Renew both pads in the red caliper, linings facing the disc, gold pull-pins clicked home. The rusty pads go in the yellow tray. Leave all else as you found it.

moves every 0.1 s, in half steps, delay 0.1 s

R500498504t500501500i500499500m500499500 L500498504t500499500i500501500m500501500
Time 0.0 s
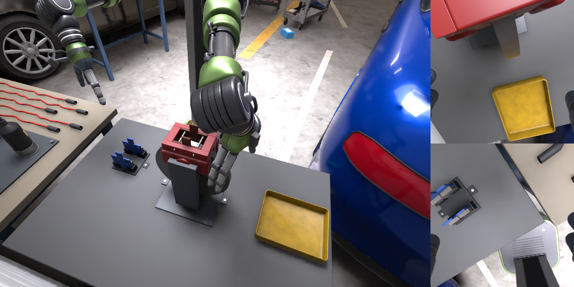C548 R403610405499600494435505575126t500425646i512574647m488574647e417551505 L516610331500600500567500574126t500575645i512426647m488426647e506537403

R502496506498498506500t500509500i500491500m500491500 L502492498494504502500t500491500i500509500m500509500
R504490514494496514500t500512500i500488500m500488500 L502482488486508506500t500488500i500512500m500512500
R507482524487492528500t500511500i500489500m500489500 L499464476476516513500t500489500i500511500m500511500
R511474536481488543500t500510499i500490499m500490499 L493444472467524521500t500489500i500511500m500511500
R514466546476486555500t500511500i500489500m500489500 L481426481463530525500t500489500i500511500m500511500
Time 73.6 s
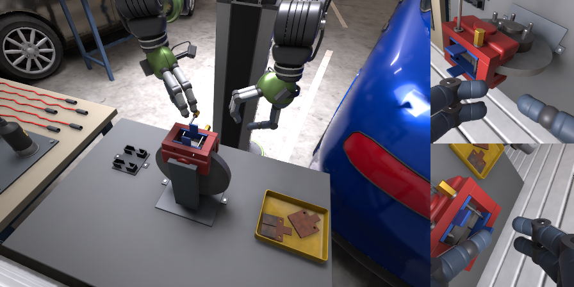C548 R487582350544566440524426437021t500480645i512519647m488519647e469553455 L521592347438576481578562492026t500522630i512479631m488479631e572556438

R551506534491570472500 L577504423487472518500
R547510538491570470500 L560502442488478514500
R541514541491570470500 L535500467
R535518543491570470500
R529520543491568470500 L504498498
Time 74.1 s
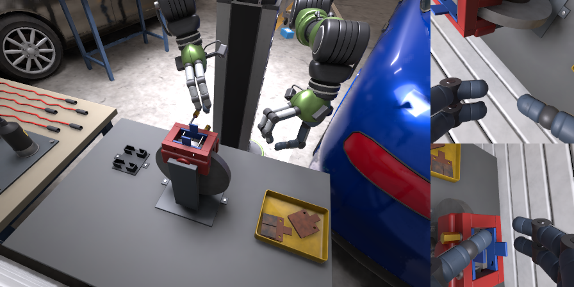C548 R497584356520555419477422441021t500480645i512519647m488519647e471556474 L534593333434566465571570499026t500522630i512479631m488479631e573556437

R526524545489568470500
R518526547485568468500
R512530548483568469500
R504530548481566467500
R496532546479564467500
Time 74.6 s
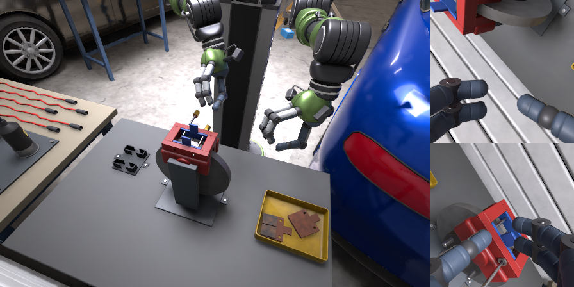C548 R501589365489546412438427470021t500480645i512519647m488519647e467556489 L535593333434566465571570499026t500522630i512479631m488479631e574556437

R488532546475560465500
R481532545473556463500
R475532541471550461500
R471532537471544461500
R471536531473536465500
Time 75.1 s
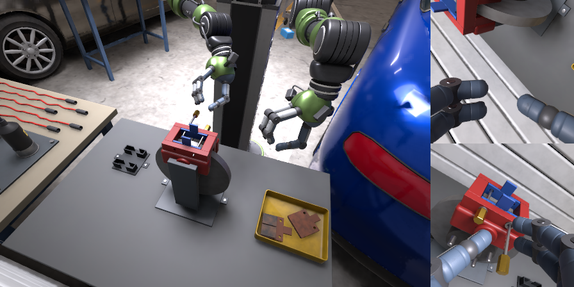C548 R497595374463537415418445512021t500480645i512519647m488519647e460554497 L535593333434566465571570499026t500522630i512479631m488479631e574556437

R477538523477528471500
R484540513485518480500
R490538502
R494534498496504494500
R496526496
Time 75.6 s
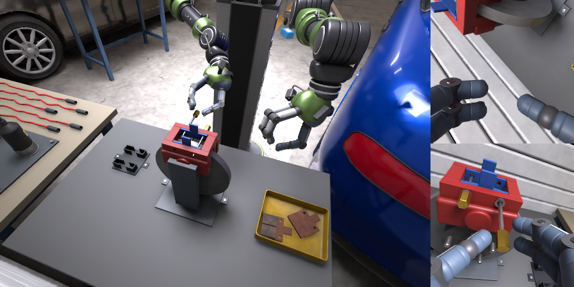C548 R492603377455533417413461531021t500480645i512519647m488519647e458554499 L535593333434566465571570499026t500522630i512479631m488479631e574556437

hold
R500506500500500500500
hold
L500498502
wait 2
R500500506500496500500t500504500i500495500m500495500
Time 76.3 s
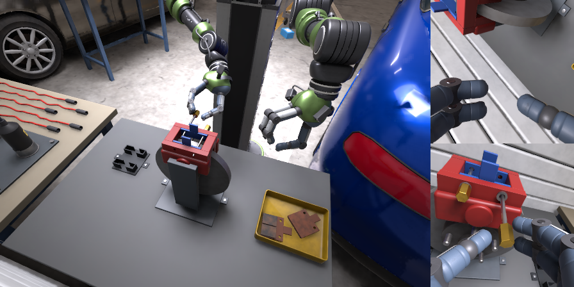C548 R492606376455533417413462532021t500480645i512519647m488519647e459554498 L535593333434566465571570499026t500522630i512479631m488479631e574556437

R500500508500494500500
Rt500504500i500495500m500495500
Rt500504500i500495500m500494500
Rt500504500i500495500m500494500
Rt500504501i500495500m500494500
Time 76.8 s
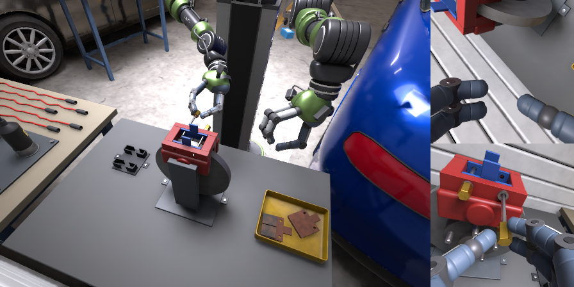C548 R492606377457533416412462530010t500486645i512512647m488512647e458554499 L535593333434566465571570499026t500522630i512479631m488479631e574556437

Rt500499500m500499499
Rt500510495i500492496m500491496
Rt500521489i500484492m500483492
Rt500524487i500482491m500481491
Rt500519491i500486494m500484493
